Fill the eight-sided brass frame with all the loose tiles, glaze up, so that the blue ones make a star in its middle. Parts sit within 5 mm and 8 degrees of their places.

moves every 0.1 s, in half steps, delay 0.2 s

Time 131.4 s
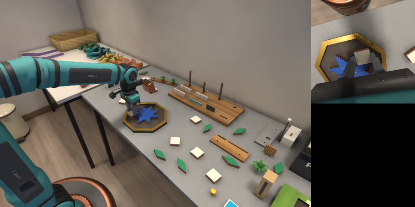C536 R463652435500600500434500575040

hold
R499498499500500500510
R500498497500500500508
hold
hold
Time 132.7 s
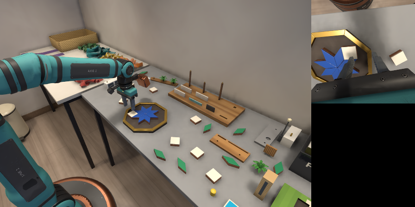C536 R457649446500600499422500563051

R449506593502462499500
R452510587501462502500
R461514568501466502500
R473518547501474502500
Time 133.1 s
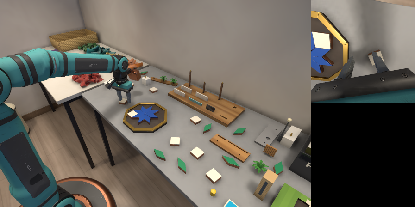C536 R449650463501600499410501544051

R485516523502482499500
R493510509
hold
R499498498501500502500
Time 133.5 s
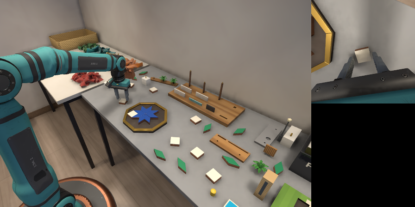C536 R444654471500600500404500529051

hold
hold
hold
R499504498
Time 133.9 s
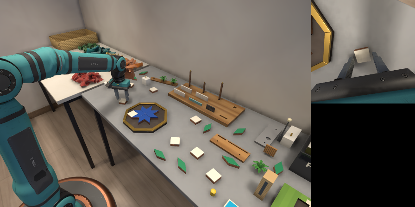C536 R444654471500600500404500529051

R501510498
R501512498
hold
hold
hold
